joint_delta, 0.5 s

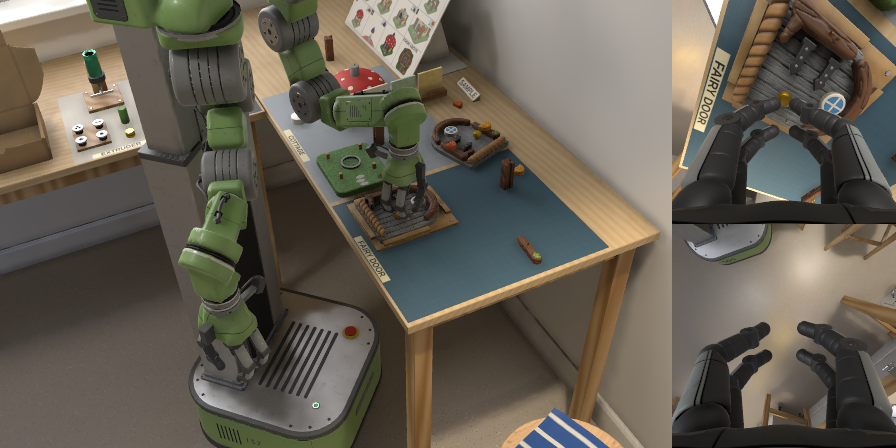R joints 66 -48 89 72 60 -148 9, 208 -478 888, 0 0 -100, 97 -24 0, 29, tips 18 -22 146, 18 23 147, -18 23 146, -18 -23 146. L joints -29 -28 43 102 112 157 35, 330 56 819, 0 0 -100, 28 96 0, 8, tips 19 13 146, 18 -12 147, -18 -13 147, -18 14 146. Torso joints 684. Base. Camera 726 -1140 1915, -32 67 -67, 93 37 -7

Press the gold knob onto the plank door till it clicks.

R500500500500500500500501t500500500i500500500m500499500r500500500 L500500500500500500500492t500492500i500508500m500509500r500492500 B500500500
